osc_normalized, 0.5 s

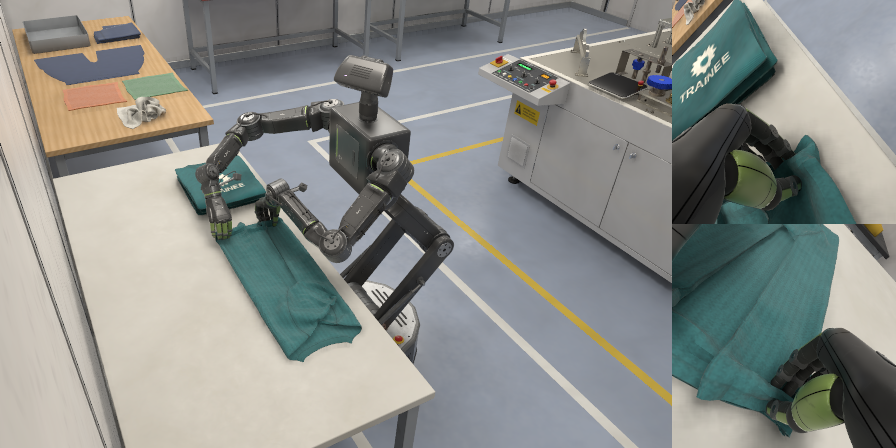R 535 -89 19, 2 1 -100, 0 100 1, 10, tips 15 32 126, 21 58 126, 4 57 126, -12 58 122, -28 57 109. L 353 -89 19, 0 1 -100, -1 100 1, 11, tips 15 -32 125, 21 -60 127, 4 -57 126, -13 -55 122, -28 -57 109. Base. Camera 987 1573 1274, -39 -72 -58, -89 46 2

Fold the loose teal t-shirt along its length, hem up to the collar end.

[0.004, 0.003, 0.004, 0.000, 0.000, 0.000, 1.00, 0.006, 0.056, -0.022, -0.004, -0.055, -0.015, 0.004, -0.028, -0.012, -0.001, -0.058, 0.002, -0.002, -0.038, 0.000, 0.003, -0.001, 0.005, 0.000, 0.000, 0.000, 0.99, 0.003, 0.007, -0.003, 0.001, 0.011, -0.002, -0.001, 0.054, 0.002, -0.001, 0.044, 0.002, 0.004, 0.039, 0.001, 0.000, 0.000, 0.000]
